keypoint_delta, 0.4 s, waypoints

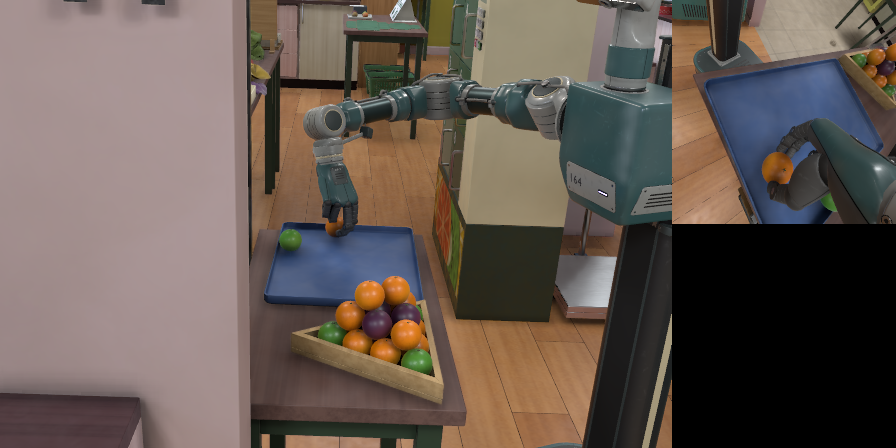R 24 612 1531, -14 95 27, 48 30 -82, 38, tips 15 19 124, 24 72 126, 6 72 125, -10 40 62, -21 40 56. Camera 1419, 1 37 93, 100 -3 0

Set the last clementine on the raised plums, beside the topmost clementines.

R510454453507505488492495513t501510498i499492499m500495499r500500497l500501497
